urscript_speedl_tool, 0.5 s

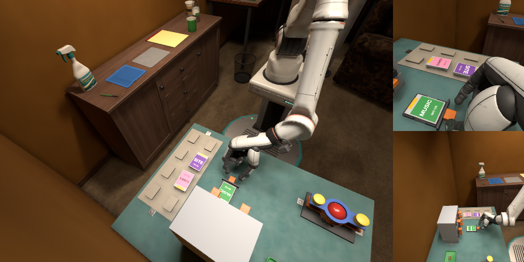R 101 679 328, -26 86 -43, -85 1 52, 18, tips 21 39 176, 22 94 177, 9 61 105, -14 57 93, -30 56 84. Base. Camera 719, -5 78 62, 100 7 0

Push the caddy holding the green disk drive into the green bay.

speedl(in_tool([0.001, 0.003, 0.000, 0.00, 0.00, 0.00]), a=5)
rq_move(217)
set_thumb([0.000, 0.000, 0.000])
set_index([0.000, 0.000, 0.000])
set_middle([0.000, 0.000, 0.000])
set_ring([0.000, 0.000, 0.000])
set_little([0.000, 0.000, 0.000])
set_base([0.000, 0.000, 0.000])
